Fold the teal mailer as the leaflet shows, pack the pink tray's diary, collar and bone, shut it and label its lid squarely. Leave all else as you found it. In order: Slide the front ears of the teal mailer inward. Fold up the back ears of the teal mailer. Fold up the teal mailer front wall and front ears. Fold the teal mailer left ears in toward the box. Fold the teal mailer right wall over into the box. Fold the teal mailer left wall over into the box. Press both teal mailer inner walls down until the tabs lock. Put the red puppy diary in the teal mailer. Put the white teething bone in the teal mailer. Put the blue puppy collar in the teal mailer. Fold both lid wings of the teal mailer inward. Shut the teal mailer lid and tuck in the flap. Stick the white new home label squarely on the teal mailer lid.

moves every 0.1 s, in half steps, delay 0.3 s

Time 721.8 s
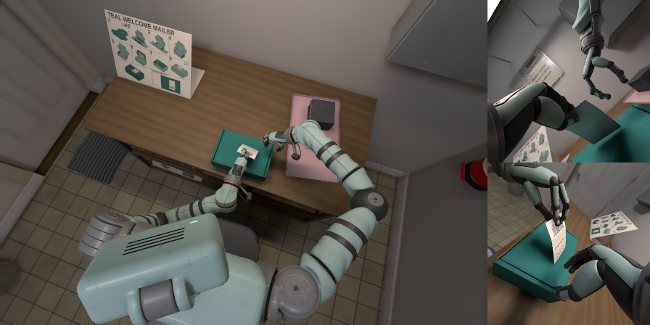C571 R532715338497600492412501547037t513515604i518564605m503564605e586655270 L505709328525559577481581444000t513467604i518459605m504457605e421725262

hold
L496498498
L496498500
L496498500
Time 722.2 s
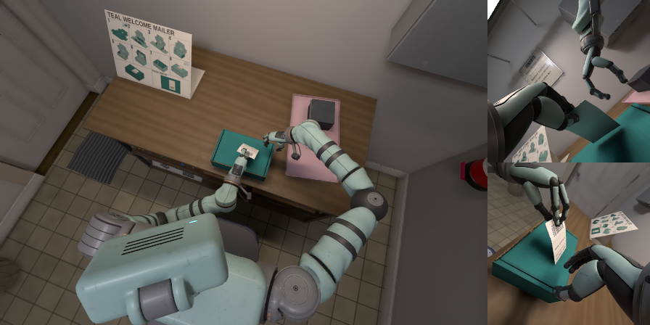C571 R532715338497600492412501547037t513515604i518564605m503564605e586655270 L505709329526559577481581444000t513467604i518459605m504457605e421725262

hold
hold
L502500505505494494500
L505504513510486487500
